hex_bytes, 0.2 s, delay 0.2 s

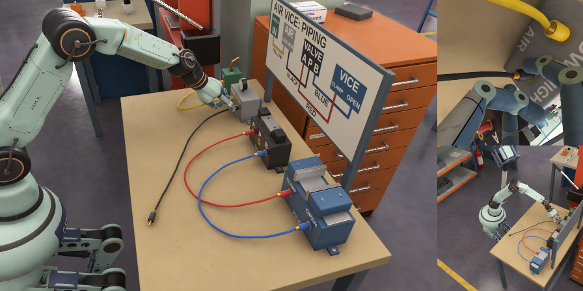R 38 660 992, 61 78 15, 76 -62 18, 35, tips 0 28 101, 21 12 147, -21 12 147. Base. Camera 711, 0 64 76, 100 -1 0

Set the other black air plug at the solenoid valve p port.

68D7766887FD6DE96DBFE800800800800800800800800800800800800
